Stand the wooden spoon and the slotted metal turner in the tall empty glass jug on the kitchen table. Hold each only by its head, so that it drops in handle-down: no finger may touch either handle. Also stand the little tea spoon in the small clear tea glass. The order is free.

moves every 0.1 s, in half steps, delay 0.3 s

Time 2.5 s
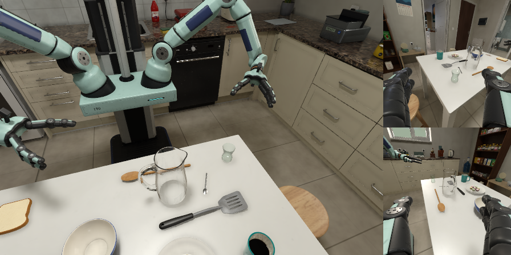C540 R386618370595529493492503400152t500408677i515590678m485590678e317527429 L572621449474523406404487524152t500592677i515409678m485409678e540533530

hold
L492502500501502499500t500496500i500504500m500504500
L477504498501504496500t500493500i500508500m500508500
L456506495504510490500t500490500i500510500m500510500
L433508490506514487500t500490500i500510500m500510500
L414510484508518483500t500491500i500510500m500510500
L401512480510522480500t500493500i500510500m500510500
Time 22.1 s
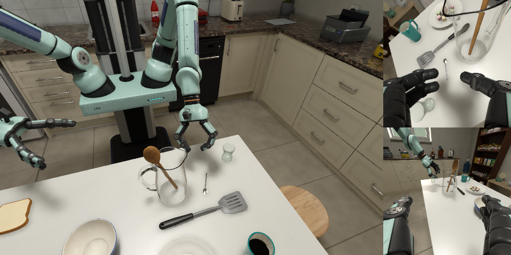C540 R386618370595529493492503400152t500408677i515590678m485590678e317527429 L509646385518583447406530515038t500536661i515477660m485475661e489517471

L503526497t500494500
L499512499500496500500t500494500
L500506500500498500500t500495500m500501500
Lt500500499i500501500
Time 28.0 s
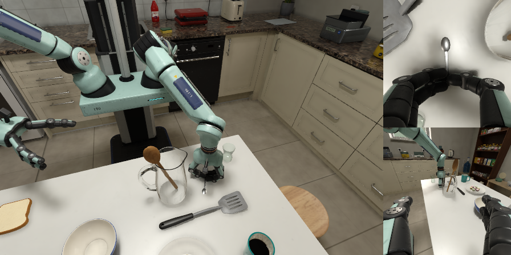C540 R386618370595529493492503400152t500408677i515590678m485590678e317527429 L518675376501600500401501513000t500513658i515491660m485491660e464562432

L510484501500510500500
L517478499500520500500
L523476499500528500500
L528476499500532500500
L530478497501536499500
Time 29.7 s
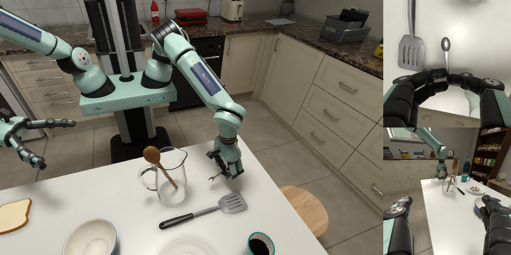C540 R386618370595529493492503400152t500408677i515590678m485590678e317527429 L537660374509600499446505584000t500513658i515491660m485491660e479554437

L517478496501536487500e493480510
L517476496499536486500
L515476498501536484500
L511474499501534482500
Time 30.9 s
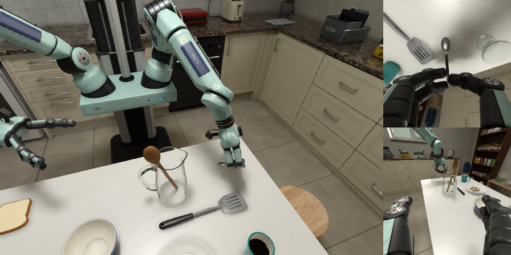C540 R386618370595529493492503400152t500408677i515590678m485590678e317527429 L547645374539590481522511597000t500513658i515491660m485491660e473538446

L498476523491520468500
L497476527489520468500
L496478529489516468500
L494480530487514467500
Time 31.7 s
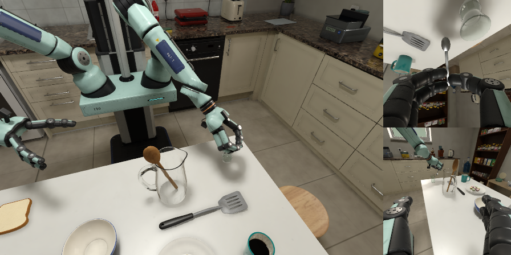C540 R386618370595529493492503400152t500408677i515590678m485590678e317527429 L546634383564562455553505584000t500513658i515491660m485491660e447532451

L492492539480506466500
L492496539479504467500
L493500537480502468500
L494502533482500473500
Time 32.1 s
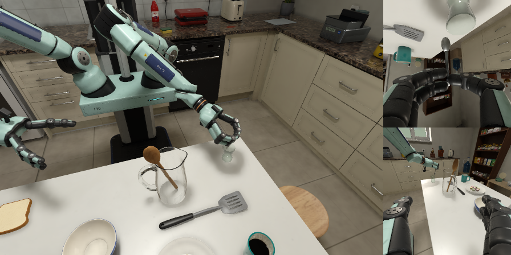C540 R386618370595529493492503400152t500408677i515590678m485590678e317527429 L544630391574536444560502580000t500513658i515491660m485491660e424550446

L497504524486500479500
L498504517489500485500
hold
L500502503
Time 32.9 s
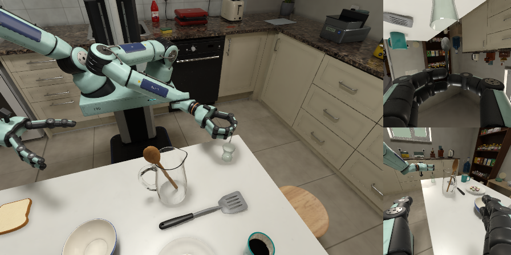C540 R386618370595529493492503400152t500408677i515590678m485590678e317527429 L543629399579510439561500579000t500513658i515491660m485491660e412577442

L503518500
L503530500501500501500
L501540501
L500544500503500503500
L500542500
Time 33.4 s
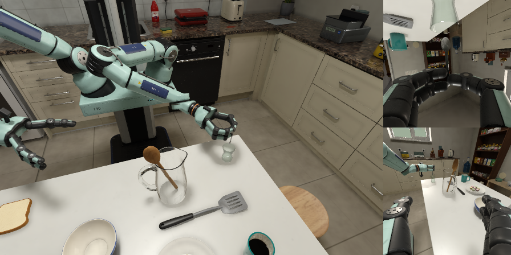C540 R386618370595529493492503400152t500408677i515590678m485590678e317527429 L543631399579510439561500579000t500513658i515491660m485491660e412579441

L500538500
L500534500501500501500
L500526500
L500520500501500501500
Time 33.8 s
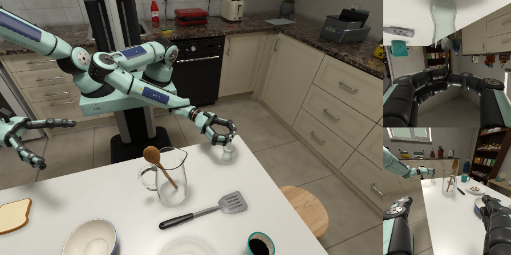C540 R386618370595529493492503400152t500408677i515590678m485590678e317527429 L543641399579512439561499579000t500513658i515491660m485491660e413587439

L500514500
L501508499501500501500
hold
L500500500
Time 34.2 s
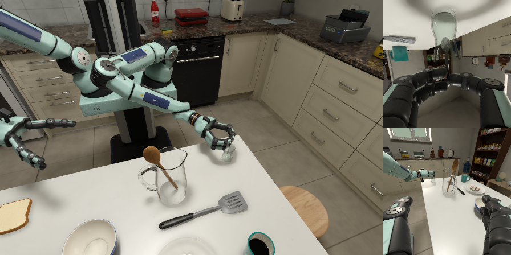C540 R386618370595529493492503400152t500408677i515590678m485590678e317527429 L543645399579513439561499579000t500513658i515491660m485491660e413590439

hold
hold
Lt500497499m500502500
Lt500503504i500496503m500494506
Lt500529520i500470520m500470520
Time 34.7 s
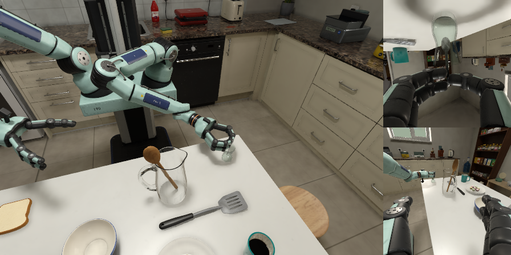C540 R386618370595529493492503400152t500408677i515590678m485590678e317527429 L543647399578514440561499579000t500513658i515491660m485491660e413590439

Lt500558523i500447523m500444522
Lt500568512i500435515m500436513
Li500450501m500455501
Lt500523495i500470494m500475495
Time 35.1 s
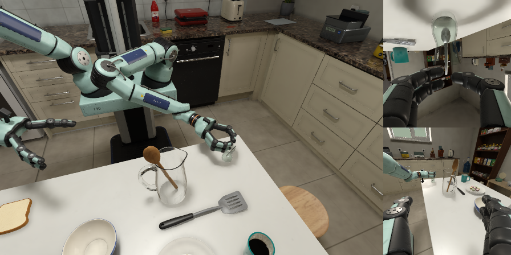C540 R386618370595529493492503400152t500408677i515590678m485590678e317527429 L543647399578514440561499579032t500529673i515475674m485474675e413590439

Lt500510496i500485495m500485495
Lt500506498
Lt500503499
Lt500502500
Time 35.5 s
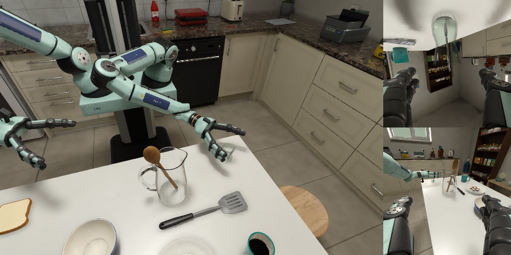C540 R386618370595529493492503400152t500408677i515590678m485590678e317527429 L543647399578514440561499579149t500588678i515415680m485417680e413590439

L500498500t500498500i500501500m500502500
L500490500499500504500t500494500i500505500m500505500
L500480500499498510500t500491500i500508500m500508500
L500464497498498517500t500490500i500510500m500510500e514418505
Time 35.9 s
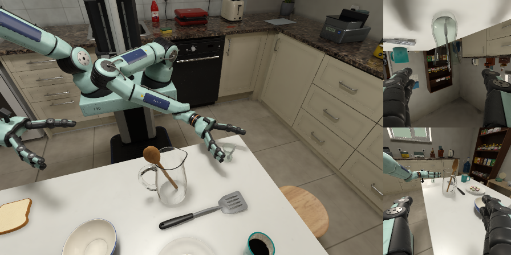C540 R386618370595529493492503400152t500408677i515590678m485590678e317527429 L543647399578514440561499579152t500592677i515410678m485410678e413590439

L500448497497496524500t500490500i500510500m500510500e512400516
L500436494497494530500t500492500i500510500m500510500e515378528
L500428492496494534500t500494499i500510499m500510499e522362539
L498426485497494536500t500494499i500510499m500511499e528360550
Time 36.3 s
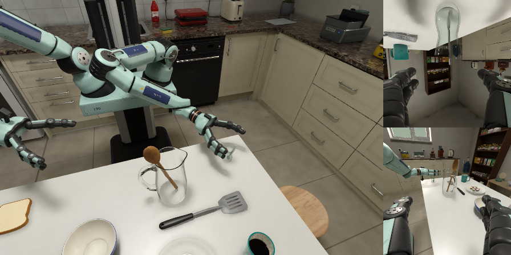C540 R386618370595529493492503400152t500408677i515590678m485590678e317527429 L543641398578520440560506580138t500581677i515420679m485421679e415581439

L496432478497494536500t500494500i500510500m500511500e535368556
L493440464497494536500t500493500i500510500m500511500e544380556
L491454451496494537500t500492500i500511500m500511500e558394553
L487476440496494537500t500491500i500511500m500511500e575410542
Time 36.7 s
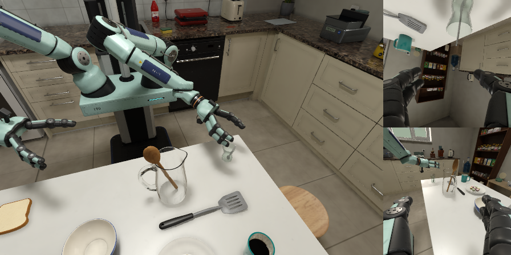C540 R386618370595529493492503400152t500408677i515590678m485590678e317527429 L543627396573537443553521582116t500572676i515433678m485434678e419554447

L487500434497494536500t500491500i500511500m500511500e592426530
L486518433497496536500t500491500i500511500m500511500e603444518
L486530436496496537500t500491500i500512500m500512500
L486536441496496537500t500491500i500512500m500512500
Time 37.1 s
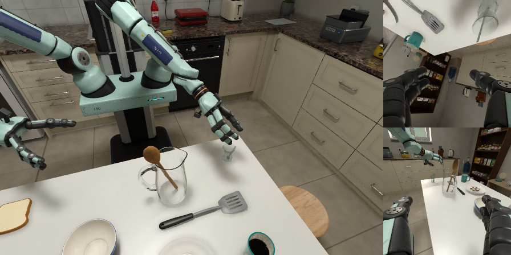C540 R386618370595529493492503400152t500408677i515590678m485590678e317527429 L540620385564553445541537583093t500562677i515446678m485448678e430532457

L488542445496496537500t500491500i500512500m500511500
L488546448496496537500t500490500i500505500m500505500
L489548450496496537500t500490500i500505500m500504500
L491548454496496537500t500489500i500503500
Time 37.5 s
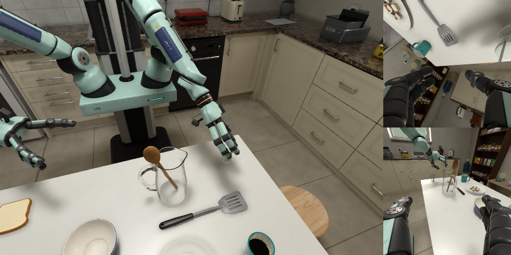C540 R386618370595529493492503400152t500408677i515590678m485590678e317527429 L537627372551567446527547584068t500551677i515460678m485462678e452524459

L492550458496496534500t500499500i500502500m500501500
L494552462496496534500t500493499i500508499m500507499
L494556465496498534500t500498500i500501500m500501500e606542497
L496558469496498534500t500495500
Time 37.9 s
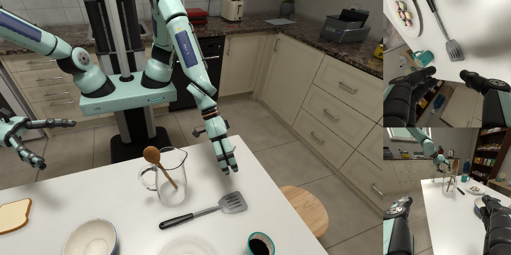C540 R386618370595529493492503400152t500408677i515590678m485590678e317527429 L535637361535577446510554583050t500539677i515466678m485467678e475525458

L496558475496498531500
L499548483495498526500
L500534492497498519500
L498522496498498511500
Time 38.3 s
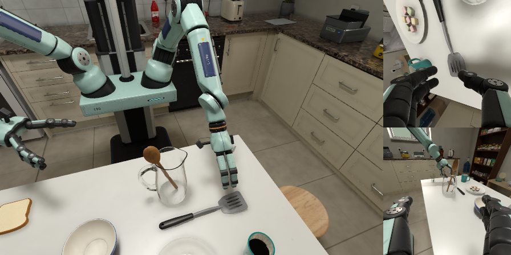C540 R386618370595529493492503400152t500408677i515590678m485590678e317527429 L533650353517582445493557582044t500535676i515468678m485468678e500536456

L499512499
hold
L500504500499502501500
hold
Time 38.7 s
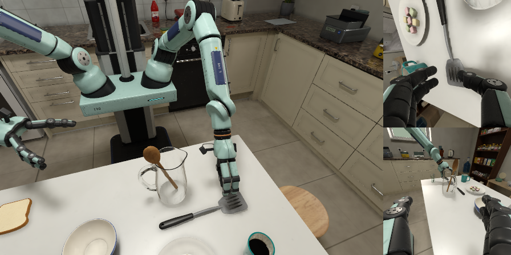C540 R386618370595529493492503400152t500408677i515590678m485590678e317527429 L533654352510582444486557581044t500534676i515468678m485468678e507540456

hold
hold
L500502494
L502504486
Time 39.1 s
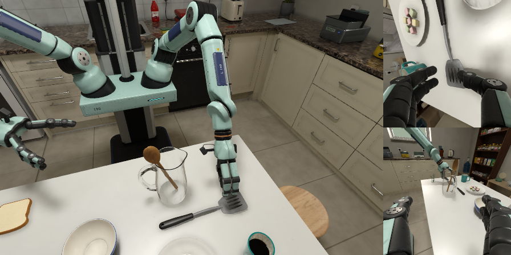C540 R386618370595529493492503400152t500408677i515590678m485590678e317527429 L533655352509582443486557581044t500534676i515468678m485468678e509541457

L505510474
L507514466
L508518461
L508522461
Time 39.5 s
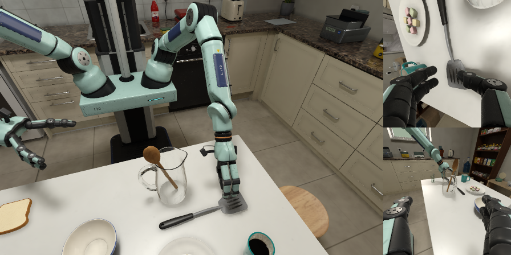C540 R386618370595529493492503400152t500408677i515590678m485590678e317527429 L533656350509582443486557581044t500534676i515468678m485468678e509542456

L507524466
L507524471
L505522480
L502520489
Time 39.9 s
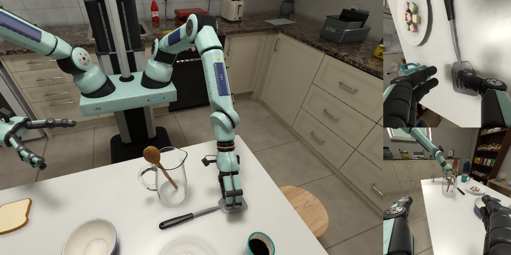C540 R386618370595529493492503400152t500408677i515590678m485590678e317527429 L535661341509582444487557581044t500534676i515468678m485468678e509551449

L500514494
L499508499
L500504500
hold
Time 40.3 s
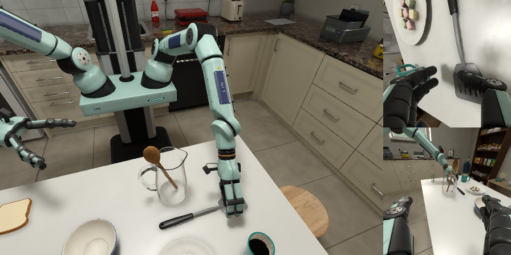C540 R386618370595529493492503400152t500408677i515590678m485590678e317527429 L536665338509582444487557581044t500534676i515468678m485468678e509556447

L500502500
Lt500502501
hold
hold
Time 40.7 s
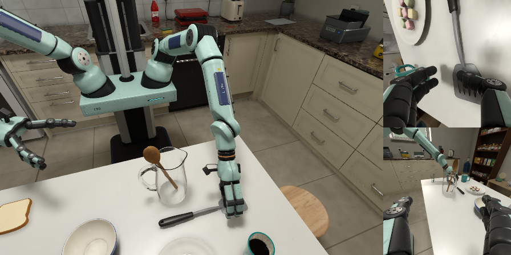C540 R386618370595529493492503400152t500408677i515590678m485590678e317527429 L536665338509582443487557581042t500533676i515468678m485468678e509556447

Lt500503501
hold
hold
L500502500
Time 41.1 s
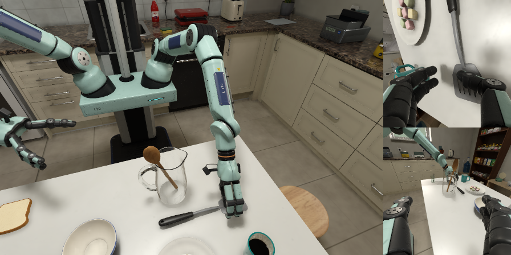C540 R386618370595529493492503400152t500408677i515590678m485590678e317527429 L536665338509582443487557581042t500533677i515468678m485468678e509556447

L500504500
L504504501t500503500
L512504505
L523504507500502500500
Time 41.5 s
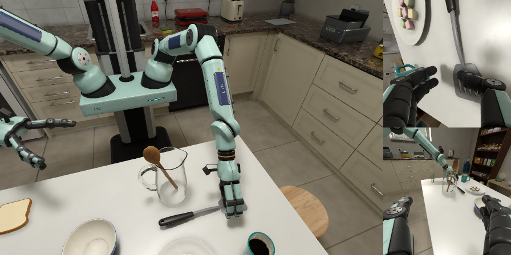C540 R386618370595529493492503400152t500408677i515590678m485590678e317527429 L536665338509582443487557581043t500533677i515468678m485468678e509556447

L532504510500504500500
L543504515500506500500t500504501
L550504519500508500500
L562504524500510500500
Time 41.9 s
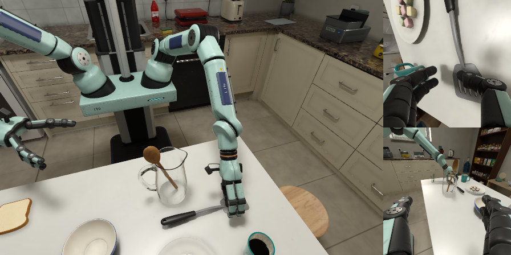C540 R386618370595529493492503400152t500408677i515590678m485590678e317527429 L538665339509582443487557581043t500533676i515468678m485468678e511557447

L569504525500512500500t500505501
L575506528500512500500
L576506526500512500500
L578506528500512500500t500505502
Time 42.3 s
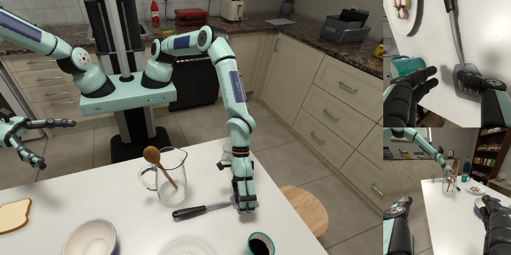C540 R386618370595529493492503400152t500408677i515590678m485590678e317527429 L551665343505582443493557582043t500533676i515468678m485468678e523561454

L578506528499510501500
L576506529499510501500
L572508528500512500500t500506501
L565506524499510499500
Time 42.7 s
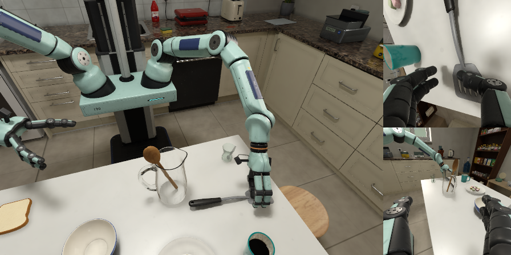C540 R386618370595529493492503400152t500408677i515590678m485590678e317527429 L566665349500582443499557582043t500533677i515468678m485468678e534568461

L558506520499508499500
L548508519500506500500
L537508515500506500500t500506501
L527506512500504500500
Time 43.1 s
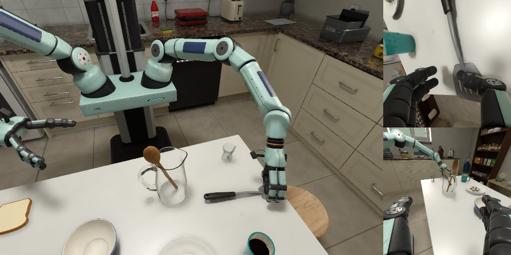C540 R386618370595529493492503400152t500408677i515590678m485590678e317527429 L579665354496582443505557582043t500533676i515468678m485468678e540576465

L519506506t500507502
L510506504
hold
hold
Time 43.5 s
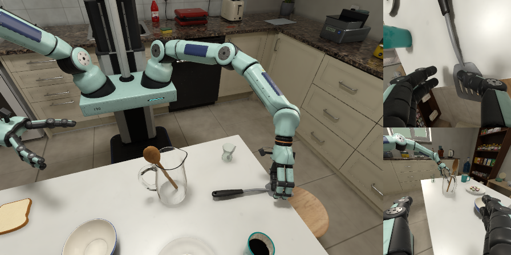C540 R386618370595529493492503400152t500408677i515590678m485590678e317527429 L585665356494582443507557582043t500534676i515468678m485468678e541580465

hold
L504504501
L504500501
L501494501t500506501
L501488501
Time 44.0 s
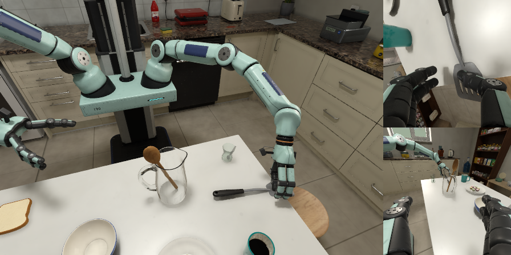C540 R386618370595529493492503400152t500408677i515590678m485590678e317527429 L585665356494582443507557582044t500534677i515468678m485468678e541581465

L505480507497502500500t500503500
L508476518494500503500t500501500
L517480537488498508500t500496499
L522490556481498512500t500495499
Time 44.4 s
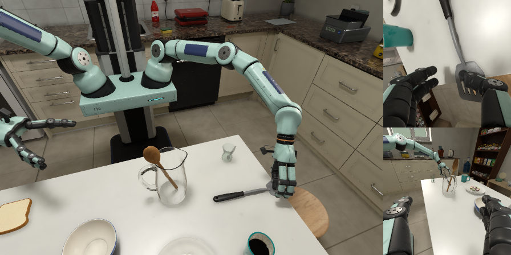C540 R386618370595529493492503400152t500408677i515590678m485590678e317527429 L585663356494582443507557582049t500539678i515468678m485468678e541580465

L530498568477498514500
L530502568475498515500
L527506565474498517500t500499500
L524514560472498515500t500499500
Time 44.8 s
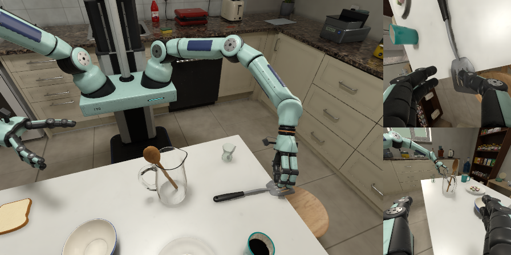C540 R386618370595529493492503400152t500408677i515590678m485590678e317527429 L589660365490575435503565576046t500536677i515468678m485468678e547576476

L517530540477498514500
L509546519481500512500
L503554500488500508500
L505548488
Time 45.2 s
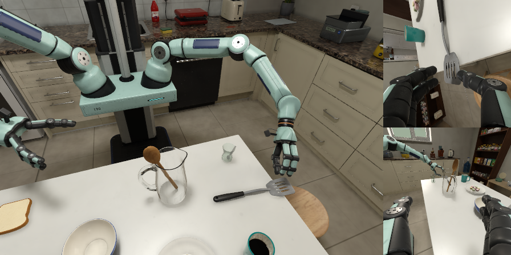C540 R386618370595529493492503400152t500408677i515590678m485590678e317527429 L595661377485561422494578562044t500534677i515468678m485468678e558581496

L504526469
L506508454
L506498452
L505498459
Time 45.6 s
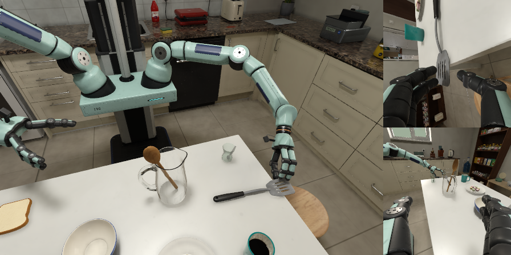C540 R386618370595529493492503400152t500408677i515590678m485590678e317527429 L596671377482555418490582557044t500534677i515468678m485468678e560595499

L506498470
L505500480
hold
L500500497
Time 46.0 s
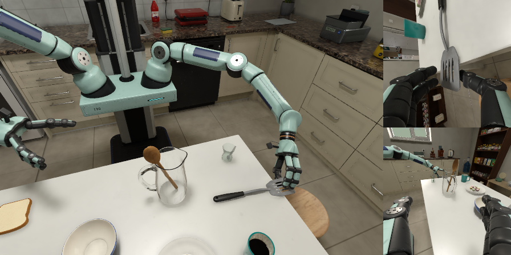C540 R386618370595529493492503400152t500408677i515590678m485590678e317527429 L597671367482555418490582557044t500534677i515468678m485468678e557600488

hold
hold
L499494499t500496500i500504500m500503500
L497490500t500495500i500505500m500505500
L499488501t500495500i500505500
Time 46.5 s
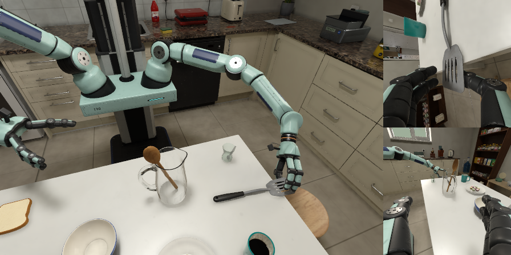C540 R386618370595529493492503400152t500408677i515590678m485590678e317527429 L597671366482555418490582557044t500534677i515468678m485468678e555602485

L499490501t500495500i500505500m500505500
L499490501t500495500i500505500m500504500
L500490503t500495500i500505500m500504500
L500492503t500495500i500505500m500504500
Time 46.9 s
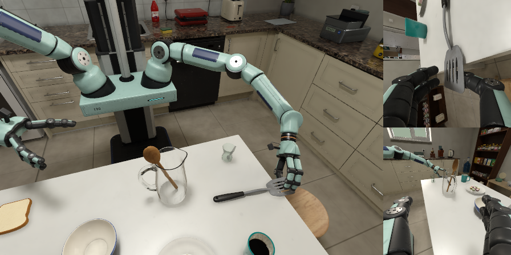C540 R386618370595529493492503400152t500408677i515590678m485590678e317527429 L597669366482555418490582557034t500529677i515472678m485472678e556600486

L500492503t500500499i500505500m500504500
L500492503t500501500i500505500m500504500
L500492503i500505500m500504500
L499494501i500505500m500504500
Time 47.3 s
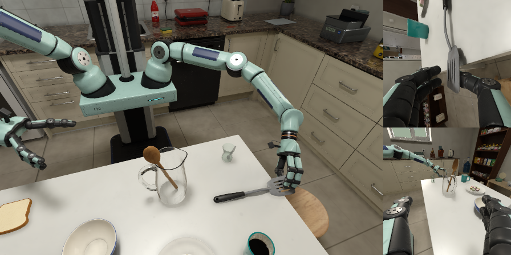C540 R386618370595529493492503400152t500408677i515590678m485590678e317527429 L597668366482555418490582557025t500524677i515478678m485476678e556598487

Li500505500m500504500
Li500505500m500504500
Li500505500m500504500
Li500505500m500505500
